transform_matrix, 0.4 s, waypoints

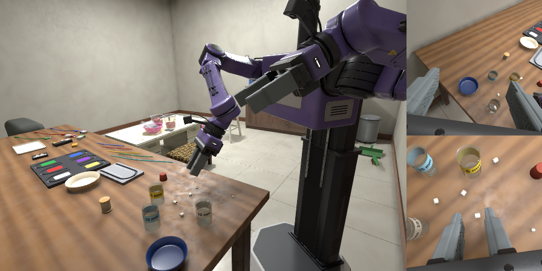R 514 104 876, 54 2 -84, 4 -100 0, 30. L 450 345 1118, 85 -16 -50, -23 -97 -8, 94. Camera 622 683 1180, -23 -92 -32, -96 26 -5
right matrix: 0.842 0.040 0.538 0.514 0.033 -0.999 0.022 0.104 0.538 -0.001 -0.843 0.876; gripper: 0.030
left matrix: 0.469 -0.231 0.853 0.450 -0.186 -0.969 -0.160 0.345 0.863 -0.084 -0.497 1.118; gripper: 0.094

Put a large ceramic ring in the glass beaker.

right matrix: 0.840 0.044 0.541 0.534 0.038 -0.999 0.022 0.105 0.541 0.002 -0.841 0.799
left matrix: 0.468 -0.231 0.853 0.449 -0.186 -0.969 -0.160 0.345 0.864 -0.084 -0.497 1.118
